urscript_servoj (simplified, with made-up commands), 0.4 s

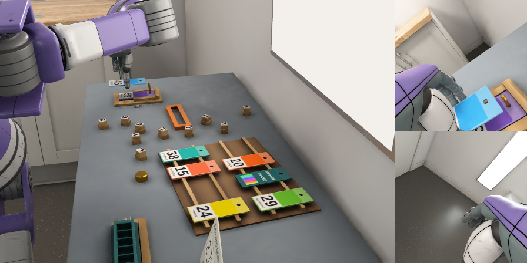R joints 154 26 -78 132 -86 100 -74, 355 -9 281, 0 0 -100, 100 0 0, 96, tips 15 -12 123, 21 106 124, 4 106 125, -13 107 122. L joints 111 117 112 86 -77 -44 -31, -462 398 61, 0 0 -100, 100 0 0, 46, tips 15 -17 124, 24 -78 126, 7 -78 125, -10 -42 58. Torso joints 356. Base. Camera 904 380 532, -89 15 -43, 18 98 -3
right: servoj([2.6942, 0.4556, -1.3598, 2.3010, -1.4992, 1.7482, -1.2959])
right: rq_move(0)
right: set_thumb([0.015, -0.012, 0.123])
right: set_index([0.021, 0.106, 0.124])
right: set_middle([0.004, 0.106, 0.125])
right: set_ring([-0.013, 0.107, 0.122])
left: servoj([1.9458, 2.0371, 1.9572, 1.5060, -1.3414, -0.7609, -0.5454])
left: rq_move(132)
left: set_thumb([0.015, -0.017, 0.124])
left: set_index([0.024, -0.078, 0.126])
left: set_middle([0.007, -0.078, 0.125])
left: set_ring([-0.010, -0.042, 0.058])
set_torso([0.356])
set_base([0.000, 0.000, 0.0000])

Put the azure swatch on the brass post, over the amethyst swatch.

left: servoj([1.9539, 2.0166, 1.9529, 1.4765, -1.3735, -0.7477, -0.4797])
left: rq_move(172)
left: set_thumb([0.015, -0.024, 0.123])
left: set_index([0.024, -0.075, 0.125])
left: set_middle([0.006, -0.075, 0.125])
left: set_ring([-0.010, -0.041, 0.058])
set_base([0.000, 0.000, -0.0001])
